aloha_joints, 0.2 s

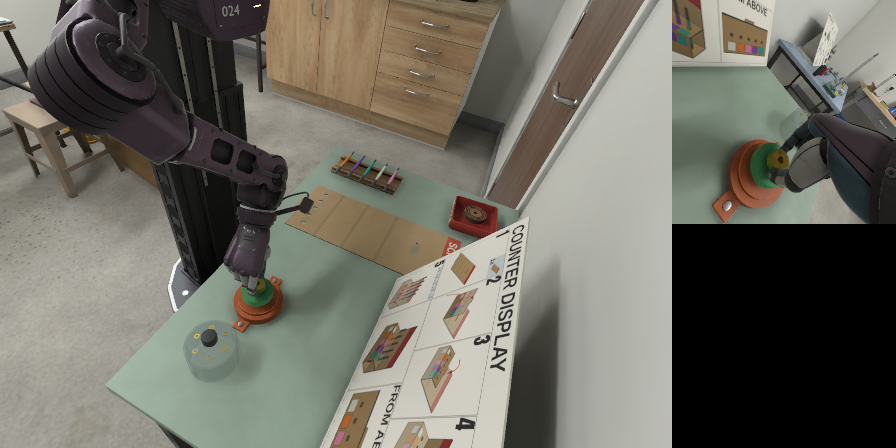R joints 75 41 -131 108 36 -81 156, 404 -248 63, 0 0 -100, 46 -89 0, 11, tips 13 23 104, 12 56 106, 5 38 53, -8 36 47, -18 35 43. Torso joints 758. Base. Camera 709 -489 598, -39 60 -70, 78 62 10
[1.307, 0.716, -2.282, 1.877, 0.633, -1.412, 2.715, 0.14, 0.013, 0.023, 0.104, 0.012, 0.056, 0.106, 0.005, 0.038, 0.053, -0.008, 0.036, 0.047, -0.018, 0.035, 0.043, 0.758, 0.000, 0.000, 0.000]

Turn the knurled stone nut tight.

[1.358, 0.608, -2.309, 1.749, 0.964, -1.423, 2.941, 0.00, 0.015, 0.038, 0.100, 0.015, 0.040, 0.101, 0.005, 0.038, 0.053, -0.008, 0.035, 0.048, -0.018, 0.035, 0.043, 0.758, 0.000, 0.000, 0.000]
